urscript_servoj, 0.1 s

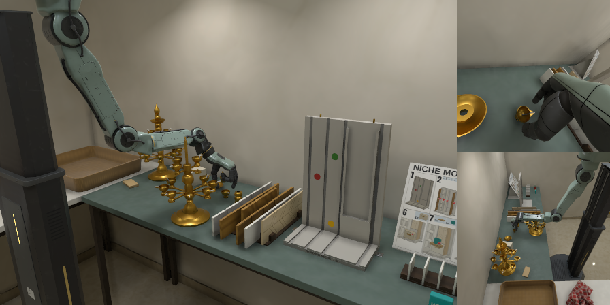R joints 12 15 71 -29 -62 54, 630 -188 865, -1 0 -100, 54 -84 -1, 33, tips 19 20 148, 20 92 150, 8 52 90, -13 49 80. Torso joints 827. Base. Camera -580 -1142 1484, 76 58 -29, 60 -80 -3
servoj([0.2019, 0.2594, 1.2381, -0.5071, -1.0768, 0.9410])
rq_move(182)
set_thumb([0.019, 0.020, 0.148])
set_index([0.020, 0.092, 0.150])
set_middle([0.008, 0.052, 0.090])
set_ring([-0.013, 0.049, 0.080])
set_torso([0.827])
set_base([0.000, 0.000, 0.0000])

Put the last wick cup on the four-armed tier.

servoj([0.1967, 0.2735, 1.1610, -0.5249, -1.0117, 0.9783])
rq_move(184)
set_thumb([0.020, 0.021, 0.148])
set_index([0.020, 0.090, 0.150])
set_middle([0.008, 0.052, 0.089])
set_ring([-0.013, 0.049, 0.079])
set_base([0.000, 0.000, 0.0001])
